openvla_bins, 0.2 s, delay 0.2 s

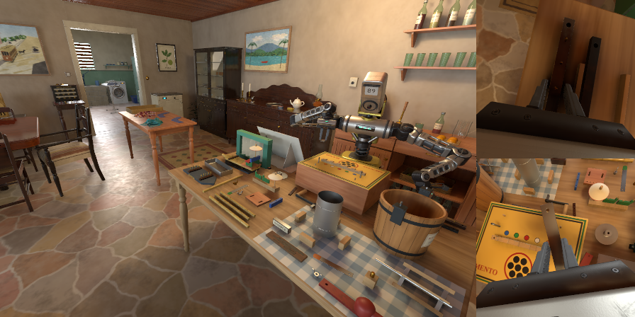R 542 -127 1394, -25 96 -13, -91 -19 38, 23. L 1049 297 1190, 29 96 1, -76 23 -60, 32. Base. Camera 729, 2 -92 -39

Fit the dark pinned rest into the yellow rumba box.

128 128 128 128 128 128 0 128 122 126 128 128 128 1 128 128 128
